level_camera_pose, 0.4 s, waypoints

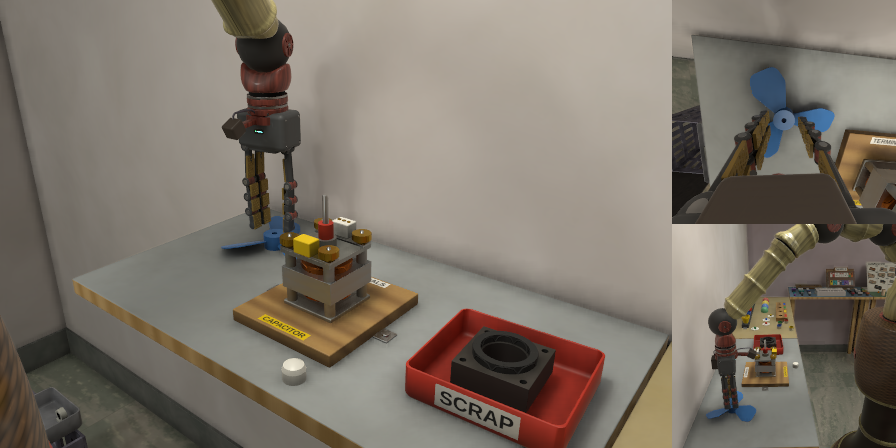R -109 369 928, 0 100 -1, 85 0 -52, 46. Camera 422, -1 38 92, 100 1 0
R473592482500600499585500448046

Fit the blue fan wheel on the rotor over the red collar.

R473596482
